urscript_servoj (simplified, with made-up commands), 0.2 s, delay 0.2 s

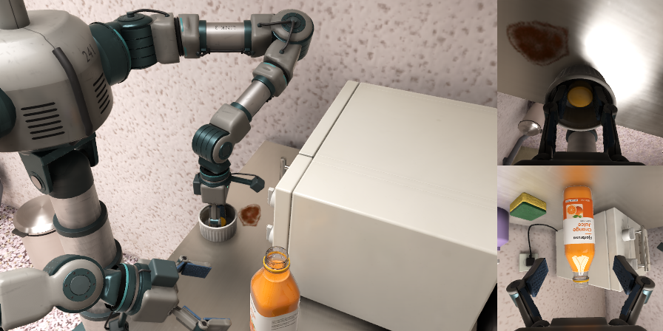R joints 92 56 -110 124 -137 21 -136, 483 -78 170, 49 69 -53, -81 59 1, 96. L joints 94 44 -125 137 -113 66 124, 284 169 24, 0 0 -100, 46 -89 0, 39. Torso joints 464. Camera 757 -387 728, -46 66 -60, 82 57 0
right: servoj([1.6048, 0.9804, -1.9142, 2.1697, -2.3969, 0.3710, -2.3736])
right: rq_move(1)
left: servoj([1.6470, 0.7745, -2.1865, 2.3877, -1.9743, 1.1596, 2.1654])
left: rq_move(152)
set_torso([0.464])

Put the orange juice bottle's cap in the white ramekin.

left: servoj([1.6461, 0.7740, -2.1867, 2.3880, -1.9751, 1.1600, 2.1671])
left: rq_move(112)
